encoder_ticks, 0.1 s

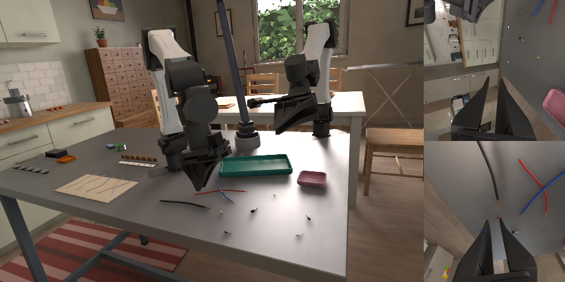R joints 4 3 113 53 83 -37, 354 -287 69, 19 14 -97, -66 75 -2, 17. L joints 52 -5 133 -14 101 85, 332 -62 159, 70 -58 -40, -19 39 -90, 17. Camera 889 -392 346, -92 25 -30, 30 95 -11
2088,2079,3332,2650,2990,1624,17,2638,1991,3560,1894,3199,3014,17

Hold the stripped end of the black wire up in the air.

2091,2085,3356,2633,2992,1620,17,2684,2010,3579,1837,3221,3010,17
